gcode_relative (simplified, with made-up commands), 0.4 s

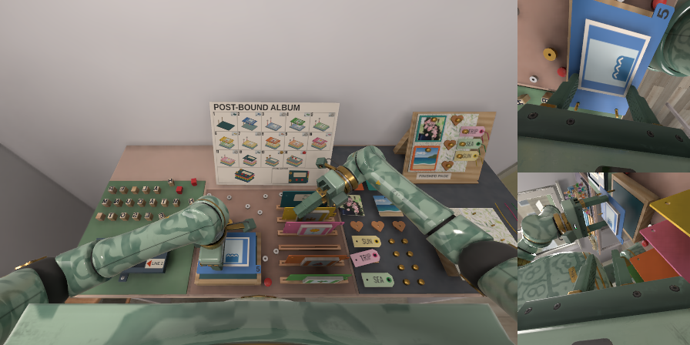R 343 -105 974, -47 81 -34, 17 -30 -94, 26. L 272 105 881, 0 1 -100, -100 0 0, 75. Base. Head 0 54. Camera 107 0 1473, 58 0 -81, 0 -100 0

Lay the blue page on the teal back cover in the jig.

T2 G91 G1 X0.3 Y0.0 Z-36.5 A0.0 B0.0 C0.0 S60.0
